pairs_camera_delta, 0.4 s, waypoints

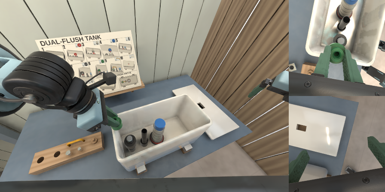R 467 24 369, 24 46 85, 72 50 -47, 110. L -101 79 339, 35 52 78, 36 69 -63, 23. Base. Head -1 47. Camera 617, 0 -68 -73

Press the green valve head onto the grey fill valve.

R: position x=+0 y=+0 z=+0 | L: position x=+16 y=+32 z=+29 rotation rx=-0.5 ry=-0.1 rz=-0.1 grip=-23 | head pan=-0.1 tilt=+0.0
